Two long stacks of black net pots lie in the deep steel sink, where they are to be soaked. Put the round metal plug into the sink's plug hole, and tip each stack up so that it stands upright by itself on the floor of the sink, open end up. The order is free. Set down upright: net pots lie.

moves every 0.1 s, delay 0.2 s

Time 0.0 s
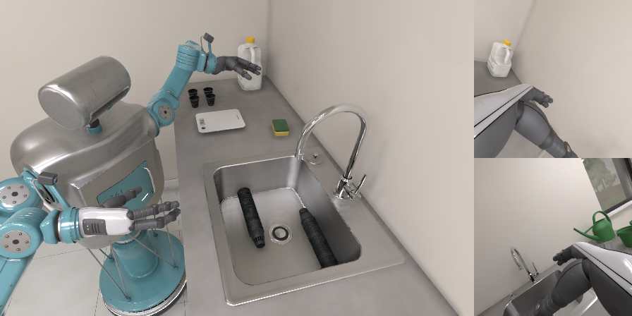C540 R456604337556530577583485446096t515488623i521606624m504606625e369646280 L514586459589531465469484406096t515512623i521394624m504394625e453592518

hold
Lm500502500
Li498500500m500519499
Li496500500m500544485
Li495500500m501554462
Lm502539457
Li498500500m502516470
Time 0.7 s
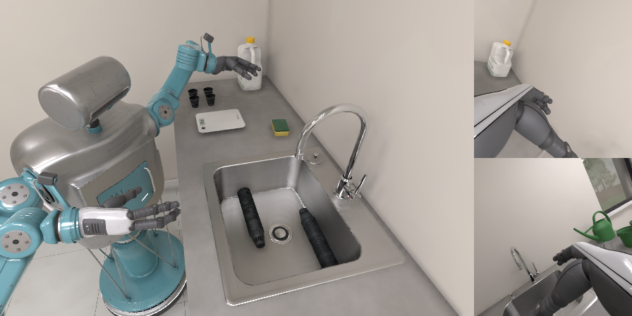C540 R457604337556530577583485446096t515488623i521606624m504606625e369646280 L514586459589531465469484406085t515512623i518395624m504429616e453592518

Lm501504488
Lm500501494
Lm500500495
R500498500 L500498500
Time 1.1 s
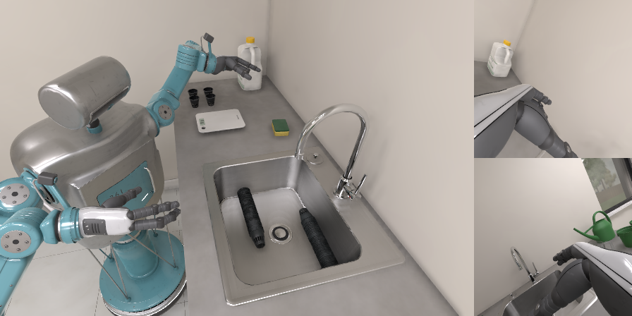C540 R457605337556530577583485446096t515488623i521606624m504606625e369646280 L514586459589531465469484406072t515512623i516395624m506456578e453592518

R499493501e498493501 L499493501e495491501
R499487501e496486502 L498487501e491482502
R498481501e494480504 L497481501e489474502
R498477500e496477504 L498477501e488470501
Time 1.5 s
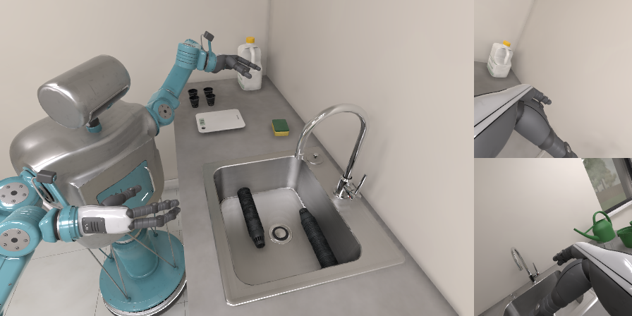C540 R456602337556530577583485446096t515488623i521606624m504606625e369645280 L514584459589530465469484406072t515512623i515394624m506456574e452590518

R500472500500500499500e499474504 L500473500500500499500e487467500
R500475500e498476504 L500476500e489470500
R500478500e497478504 L500478500e492472500
R500480500e497479504 L500479500e493473501
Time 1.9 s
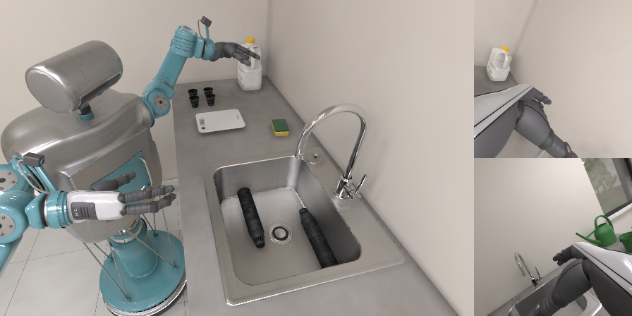C540 R456592337556530577583485446096t515488623i521606624m504606625e368636282 L513574460589530465469484406072t515512623i516394624m506456574e447578518

R500479500e497478504 L500478500e493473500
R500480500e497478504 L500480500e494474500
R500481500e496479504 L500481500e495475500
R500481500e497479504 L500480500e495474500
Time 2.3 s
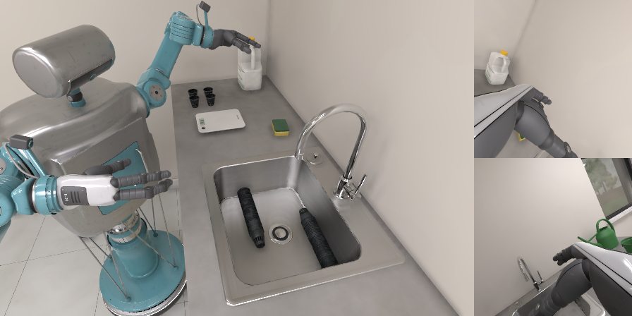C540 R456583337556530577583484446096t515488623i521606624m504606625e367627283 L513565460589530465469484406072t515512623i515394624m506456574e444566518

R500479500e497478503 L500479500e494473500
R500480500e497478503 L500480500e495474500
R501481500e497479503 L501481500e496475500
R501481500e498479503 L501481500e496475499
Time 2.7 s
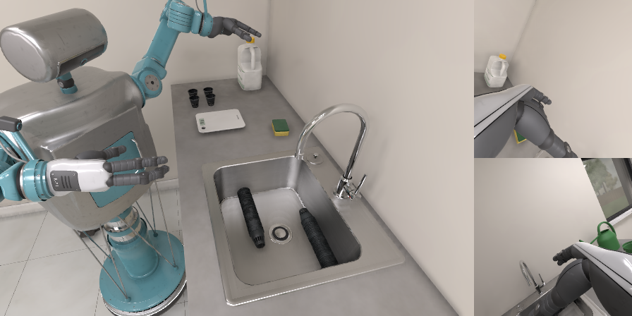C540 R456574337556530577583484446096t515488623i521606624m504606625e365618285 L513556460589530465469484406072t515512623i515394624m506456574e441555518

R500480499e498479503 L501480500500500501500e495474499
R500480499500500501500e498479503 L500480500e496474499
R501480499e498478503 L500480499e496473499
R501481500e497478503 L501481499e496473499
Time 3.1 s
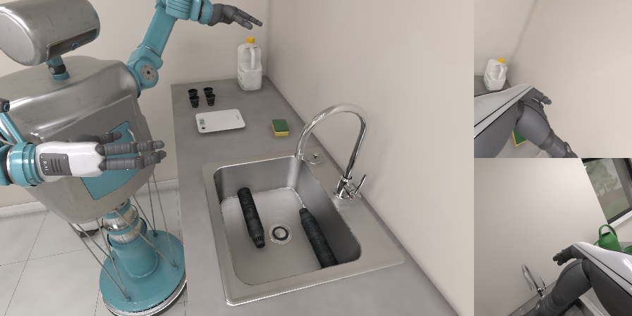C540 R456566337556530577583485446096t515488623i521606624m504606625e364609286 L513548460589530465469484406072t515512623i516394624m506456574e439544518

R501484500e495480503 L501484499e497475499
R501489499e494485502 L501489499e498480500
L501495499e498488499
hold
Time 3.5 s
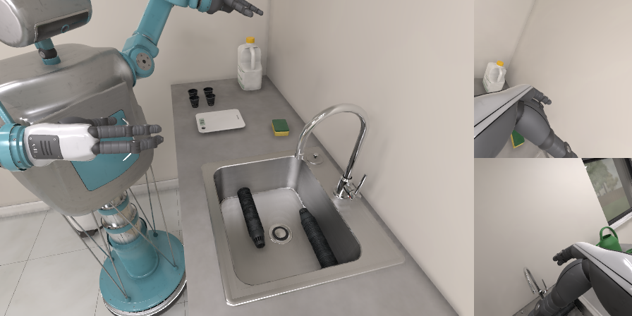C540 R456559337555531577583485446096t515488623i521606624m504606625e363600287 L513541459589530465469484406072t515512623i515394624m506456574e438533517

hold
hold
hold
hold
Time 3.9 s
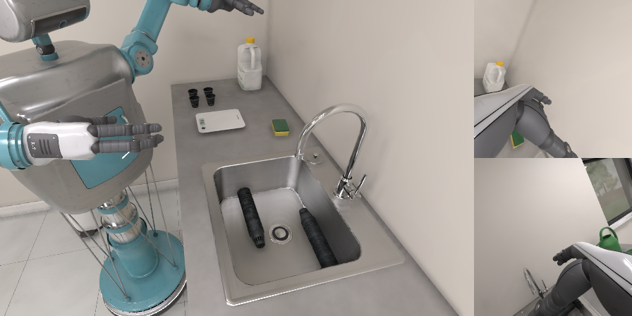C540 R457559337555531577583485446096t515488623i521606624m504606625e362598288 L514540459589530465469484406072t515512623i515394624m506456574e438530517

hold
L502501502
L505502507499499501500
L509504512498499503500
L514507517496499504500e502513509
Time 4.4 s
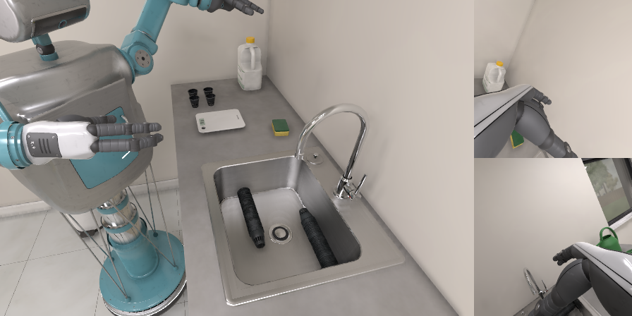C540 R457558337556530577583485446096t515488623i521606624m504606625e362598288 L514540459589530465469484406072t515512623i515394624m506456574e438531517

L518511522496498505500e503517511
L522516526495498506500e505521512
L525521528495498507500e507525513
L528528529495499507500e509528512
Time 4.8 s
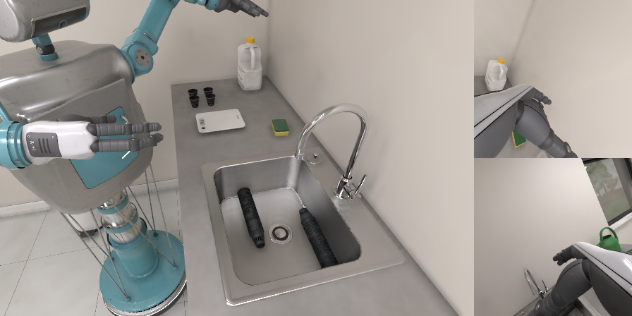C540 R456558337556530577583485446096t515488623i521606624m504606625e362598288 L518543465588533465471479407072t515512623i515394624m506456574e439536521

L531535528495500508500e511531511
L533542525496501509500e515535509
L533550520497503511500e518536505
L533556513498505511500e520538502
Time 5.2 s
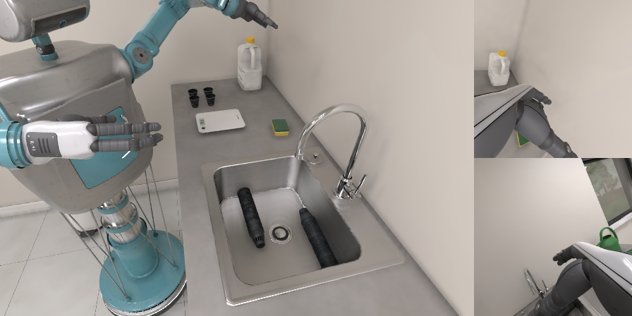C540 R456558337556530577583485446096t515488623i521606624m504606625e362598288 L531555478584540463475468408072t515512623i515394624m506456574e442548526

L533561505500506511500e523539498
L531564496502508511500e526538493
L529566487504510510500e526534490
L527565479506512509500
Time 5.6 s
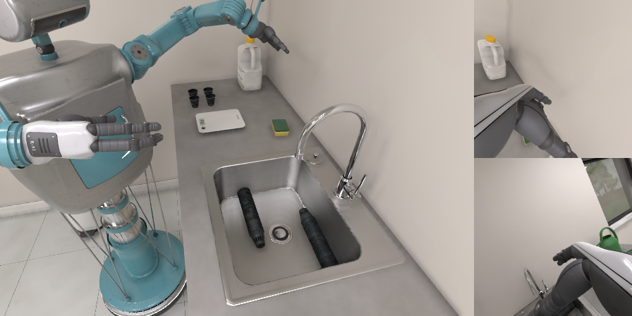C540 R456558337556530577583485446096t515488623i521606624m504606625e362598288 L545578484574551456475462411072t515512623i515394624m506456574e451564527

L524562472508514509500
L521558468510515507500e528525478
L518553465511516506500e527515476
L515544464512516504500e524511475
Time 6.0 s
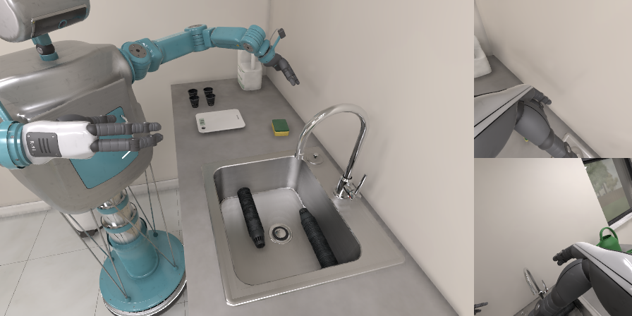C540 R456558337556531577583485446096t515488623i521606624m504606625e362598288 L556606475557565450465464414072t515512623i515394624m506456574e462577521

L513537465514516502500e523509474
L511533468514516501500e520507475
L510525471514515500500e518502476
L509520475513513500500e515500478
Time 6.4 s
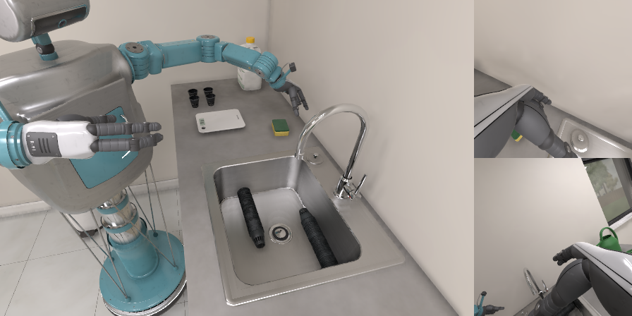C540 R457558337556530577583485446096t515488623i521606624m504606625e362598288 L561624462542575450449474418072t515512623i515394624m506456574e473583510

L508514479512512499500e513498480
L507510484510510499500e510498484
L506506488508508499500e508498487
L504504491506505499500e506497490
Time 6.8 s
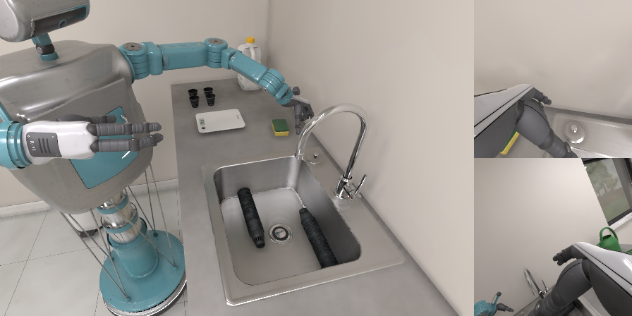C540 R457558337556530577583485446096t515488623i521606624m504606625e362598288 L565635450531586459431491428072t515512623i515394624m506456574e480583501

L502502495504503499500e503498494
L501501498
L500501500
hold
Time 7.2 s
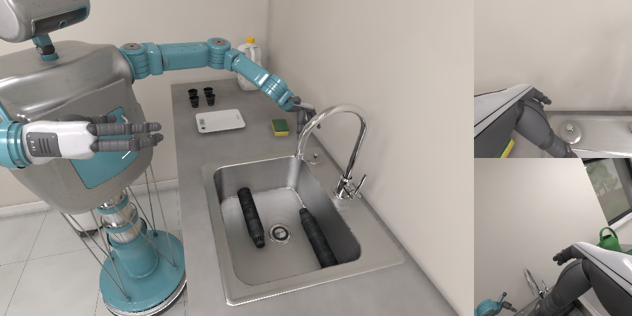C540 R457558337556530577583485446096t515488623i521606624m504606625e362598288 L567637446529589465425498434072t515512623i515394624m506456574e482582497

hold
L501504501t500496501i500504501
L503509501500499499500t500490501i500509501
L506515502500498499500t500488501i500512501
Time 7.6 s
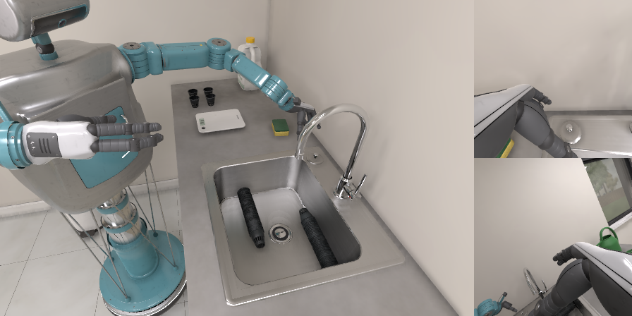C540 R457558337556530577583485446096t515488623i521606624m504606625e362598288 L567637446529589465425499434072t515512623i515394624m506456574e482582496

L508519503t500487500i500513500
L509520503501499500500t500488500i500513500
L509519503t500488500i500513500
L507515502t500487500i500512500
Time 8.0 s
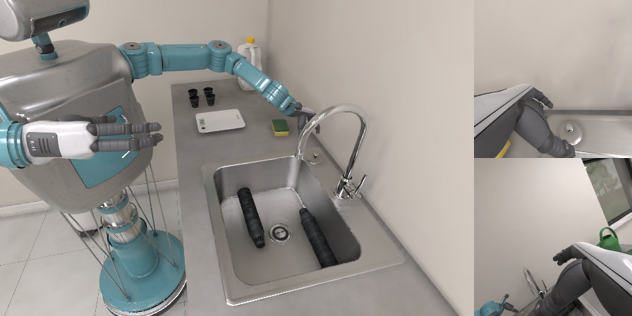C540 R457558337556530577583485446096t515488623i521606624m504606625e362598288 L570643447531589465426499433052t515499624i516408625m506456574e483585494

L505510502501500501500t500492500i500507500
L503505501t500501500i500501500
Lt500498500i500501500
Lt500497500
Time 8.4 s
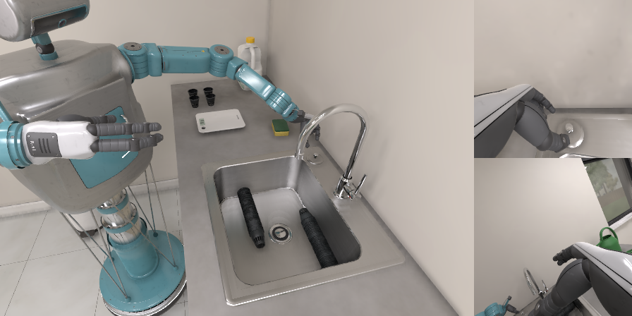C540 R457558337556531577583485446096t515488623i521606624m504606625e362598288 L572649448531589467426500432031t515486624i516422625m506456574e484587491

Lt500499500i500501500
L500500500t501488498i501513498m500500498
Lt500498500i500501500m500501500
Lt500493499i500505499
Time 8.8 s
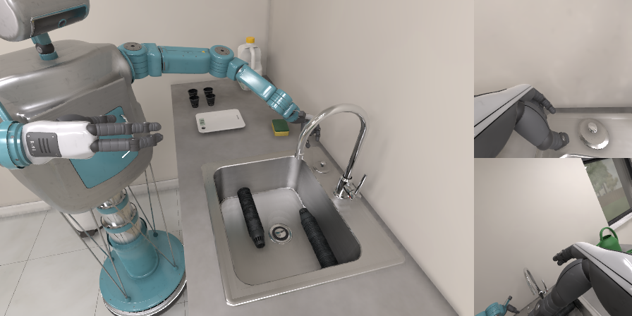C540 R456558337556530577583485446096t515488623i521606624m504606625e362598288 L573650448530590467426500432028t515483624i516424625m506456574e484588490

L500501498t499504501i499494501m500500501
L502501494500502500500
L505502488500503500500
L508504480500505500500
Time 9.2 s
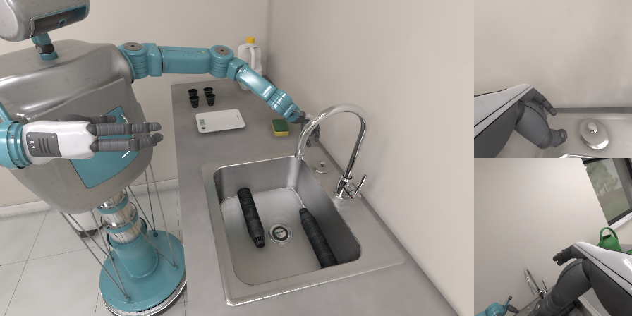C540 R456558337556530577583485446096t515488623i521606624m504606625e362598288 L573650448530590467426500432020t515478624i516429625m506457574e484588490

L509506475500506500500
L510506473500507500500
L509505477500506500500
L506503484500504500500
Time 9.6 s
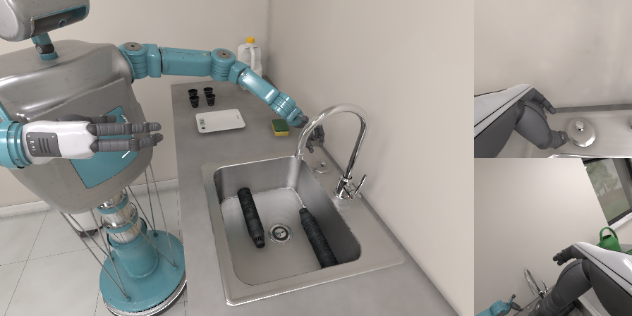C540 R456558337556531577583485446096t515488623i521606624m504606625e362598288 L576651440527590465422500437026t515481625i515425625m506456574e486589483

L503501491
L502501496500501500500
hold
hold
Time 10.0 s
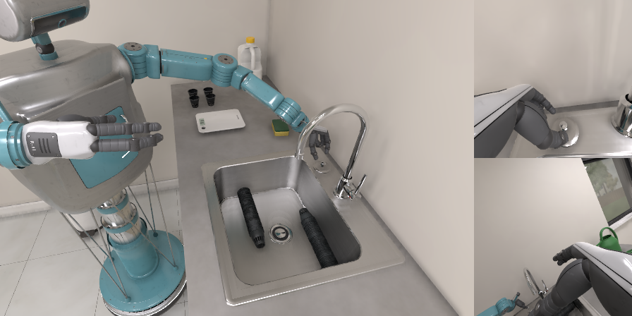C540 R456558337556530577583485446096t515488623i521606624m504606625e362598288 L578653433525590464418499442026t515481625i515425625m506456574e488591476

hold
L503503500501498500500t500498500i500502500
L506507500502497501500t500495500i500503500
L506512498502496501500t500496500i500502500
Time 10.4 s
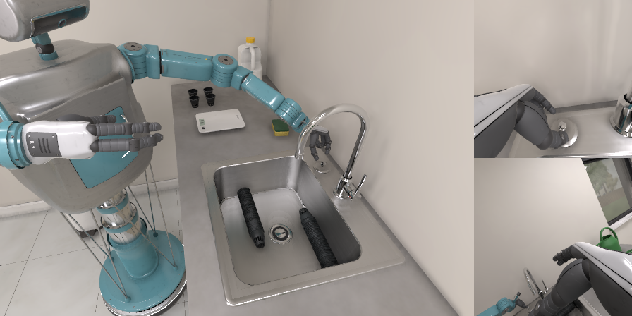C540 R456558337556530577583485446096t515488623i521606624m504606625e362598288 L579653433525590464418500443026t515481625i515425625m506456574e488591476

L506515498t500492499i500506499m500500499
L504516498501498500500t500499500i500501500m500500501
L502514499t500495499i500505499m500500499
L501511499t500499500i500501500m500500501
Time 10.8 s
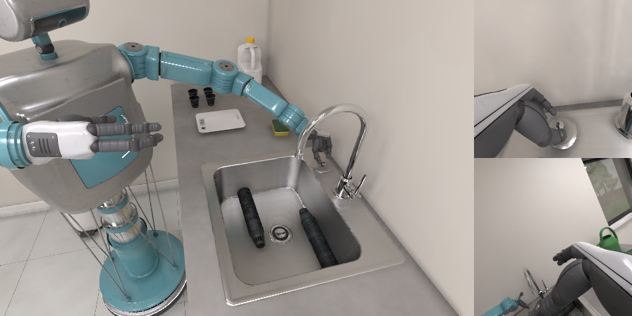C540 R456558337556531577583485446096t515488623i521606624m504606625e362598288 L582658432525591467421500439017t515475624i515429625m506456573e488594469

L501508499t500496500i500503500
Li500503500
Lt500496500i500503500
Lt500496500i500503500
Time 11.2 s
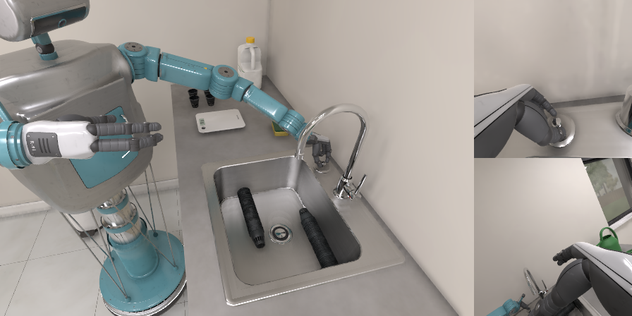C540 R456558337556530577583485446096t515488623i521606624m504606625e362598288 L582663432526591467421500439013t515472624i515431625m506457574e488596464

Li500503500
Lt500496500i500503500
Lt500501500i500503500
Li500501500
Lt500496499i500502500m500500499
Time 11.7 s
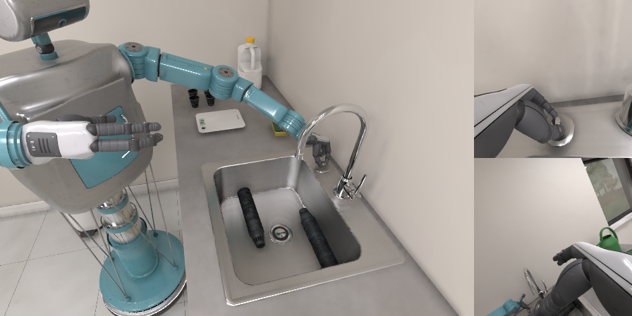C540 R456558337556530577583485446096t515488623i521606624m504606625e362598288 L582663432526591467421500439007t515469625i516436625m506457574e488597464

Lt500493498i500504498m500500497
L500498500i500504499
L500494500t501494499i501505499m500500497
L498488499m500500497
L494483497500501500500m500500497
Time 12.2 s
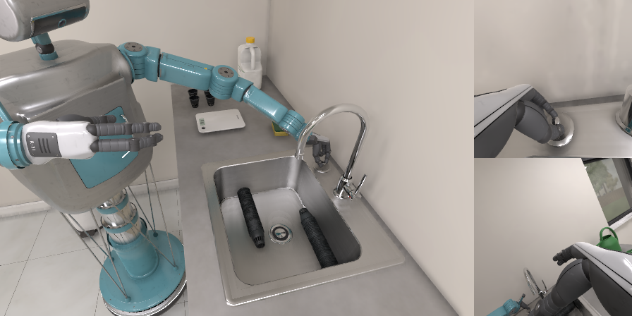C540 R456558337556530577583485446096t515488623i521606624m504606625e362598288 L582662432526591468421500439006t515467624i515436625m506456572e488597464

L485483493500503500500i500506498m500500497
L474488487500505500500t500494498m500500497
L466496482499507500500t500493498i500507498m500500497
L460504478500508501500t501492498i501507498m500500497
